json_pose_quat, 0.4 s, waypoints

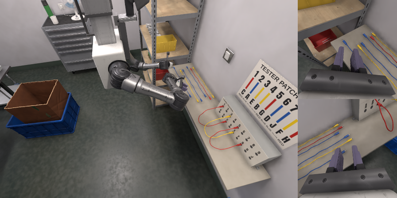R 536 -124 147, 80 -37 -47, -42 -91 0, 26. L 520 228 147, 61 64 -47, 72 -69 0, 21. Base. Camera 86 -865 1004, 11 63 -77, 98 -21 -3
{"right": {"position": [0.536, -0.124, 0.147], "rotation": [0.111, 0.836, -0.185, 0.505], "gripper": 0.026}, "left": {"position": [0.520, 0.228, 0.147], "rotation": [0.203, -0.787, -0.338, -0.475], "gripper": 0.021}, "base": [0.000, 0.000, 0.000]}

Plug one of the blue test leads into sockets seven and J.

{"right": {"position": [0.579, -0.122, 0.115], "rotation": [0.205, 0.785, -0.341, 0.474]}, "left": {"position": [0.565, 0.282, 0.116], "rotation": [0.300, -0.696, -0.498, -0.421]}}
